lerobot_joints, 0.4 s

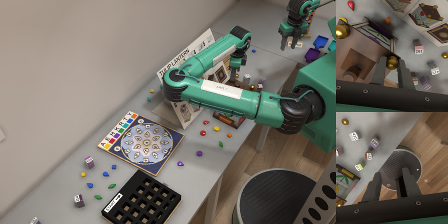R joints 120 43 -101 129 -66 85 105, 401 -148 261, -1 -1 -100, -38 -92 1, 40. L joints 94 39 -87 122 -85 94 125, 459 125 183, 0 0 -100, 66 -75 0, 22. Torso joints 587. Base. Camera -318 1025 1176, 56 -39 -73, -58 -82 -1
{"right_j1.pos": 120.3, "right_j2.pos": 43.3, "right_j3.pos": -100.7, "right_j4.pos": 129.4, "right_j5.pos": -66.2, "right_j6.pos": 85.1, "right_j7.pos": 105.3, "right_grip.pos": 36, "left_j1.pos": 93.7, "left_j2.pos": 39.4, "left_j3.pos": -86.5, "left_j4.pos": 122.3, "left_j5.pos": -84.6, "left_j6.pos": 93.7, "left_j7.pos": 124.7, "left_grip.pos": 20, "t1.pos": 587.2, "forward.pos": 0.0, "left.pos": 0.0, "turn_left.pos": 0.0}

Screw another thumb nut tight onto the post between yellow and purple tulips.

{"right_j1.pos": 120.3, "right_j2.pos": 43.3, "right_j3.pos": -100.7, "right_j4.pos": 129.4, "right_j5.pos": -66.2, "right_j6.pos": 85.1, "right_j7.pos": 105.3, "right_grip.pos": 36, "left_j1.pos": 91.9, "left_j2.pos": 39.3, "left_j3.pos": -84.6, "left_j4.pos": 122.4, "left_j5.pos": -85.5, "left_j6.pos": 95.1, "left_j7.pos": 78.7, "left_grip.pos": 0, "t1.pos": 587.1, "forward.pos": 0.0, "left.pos": 0.0, "turn_left.pos": 0.0}
